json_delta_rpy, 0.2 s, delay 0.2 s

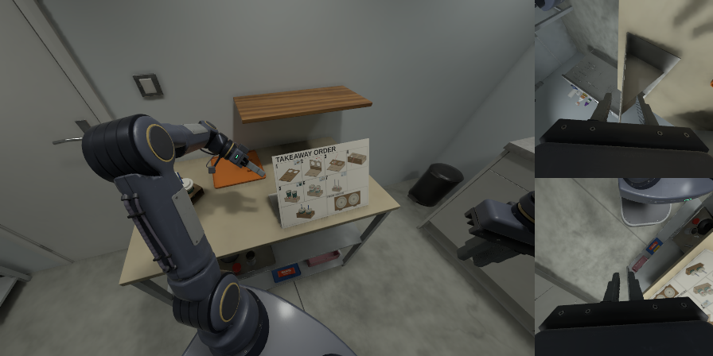R 356 -234 318, 0 0 -100, 0 100 0, 14. L 445 301 223, 27 -75 -61, 60 63 -50, 44. Base. Camera 43 41 665, 62 35 -70, 49 -87 0

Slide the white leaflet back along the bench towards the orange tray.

{"left": {"position": {"x": 4.0, "y": -11.6, "z": -8.9}}}
